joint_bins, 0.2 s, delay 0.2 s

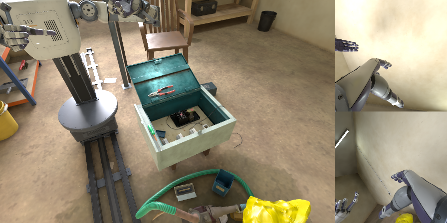R joints 132 21 -128 133 -8 -80 -154, 498 54 1001, 46 89 1, 80 -43 41, 96, tips 15 -12 123, 21 106 124, 4 106 125, -13 107 122, -28 104 102. L joints 24 79 -5 119 -64 0 12, 561 341 1092, 68 0 74, -42 83 38, 96, tips 15 12 123, 24 -105 124, 6 -106 125, -10 -41 67, -21 -39 60. Torso joints 430. Base. Camera 1170 205 1200, -65 27 -71, 40 92 -2

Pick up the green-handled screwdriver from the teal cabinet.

128 128 128 128 128 128 128 255 128 128 128 128 128 128 128 128 128 128 128 128 128 128 128 119 109 119 135 152 90 181 255 128 128 128 128 128 128 128 128 128 128 128 128 128 128 128 128 128 128 128
